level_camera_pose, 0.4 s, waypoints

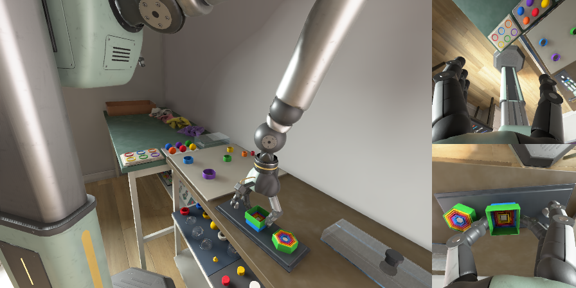R 139 386 448, 0 100 0, -63 0 77, 50, tips 0 -35 145, 23 81 144, 0 32 146, -23 77 145. L -377 -6 885, 0 100 0, 97 0 -24, 126, tips 0 76 145, 23 -74 147, 0 -74 147, -23 -74 147. Camera 435, 2 36 93, 100 -4 0
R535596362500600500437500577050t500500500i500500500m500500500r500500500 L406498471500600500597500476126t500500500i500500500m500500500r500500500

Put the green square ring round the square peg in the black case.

R535601362500600500437500577035t500509498m500487497r500501500
